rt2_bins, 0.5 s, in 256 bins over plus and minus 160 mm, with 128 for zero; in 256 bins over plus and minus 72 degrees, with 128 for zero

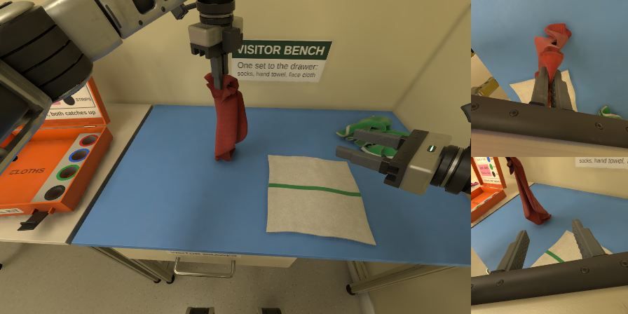R 384 -229 1040, 71 64 -31, 67 -75 -1, 64. L 547 35 1083, 0 0 -100, 80 -59 0, 6. Base. Head 0 48. Camera 119 0 1294, 67 0 -74, 0 -100 0

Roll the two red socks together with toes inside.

0 134 127 128 123 124 127 107 128 128 128 128 128 128 245 128 128 128 128 128
